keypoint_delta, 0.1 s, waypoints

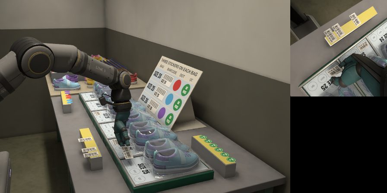R -58 442 862, 36 63 -69, -29 78 56, 14, tips 12 23 104, 12 62 105, 5 36 62. Base. Camera 505, 0 30 95, 100 -1 0

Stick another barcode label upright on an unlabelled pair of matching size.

R523510498472507494479499492t500500500i500496501m500500500 B500499500
